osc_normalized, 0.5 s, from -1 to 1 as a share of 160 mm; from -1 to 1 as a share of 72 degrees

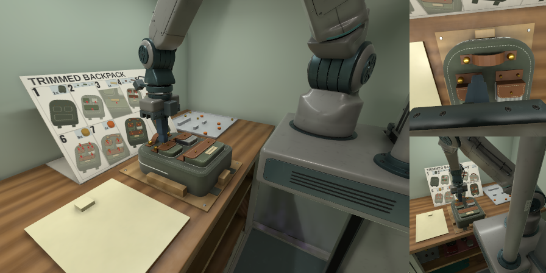R 449 222 98, 0 0 -100, 2 -100 0, 0. Base. Camera 94 587 324, 46 -79 -40, -86 -51 3

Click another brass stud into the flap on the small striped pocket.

[0.153, -0.448, 0.184, 0.000, 0.000, 0.000, 0.99, 0.000, 0.000, 0.000]
